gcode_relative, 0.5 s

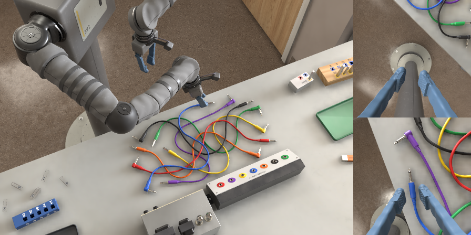R 537 21 43, 25 18 -95, 58 -82 0, 26. L 316 -17 209, 0 0 -100, -17 -98 0, 26. Camera 767 -806 1411, -19 45 -87, 92 40 1

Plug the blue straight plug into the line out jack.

T1 G91 G1 X1.1 Y0.6 Z-13.2 A0.0 B0.0 C-0.5 S26.4
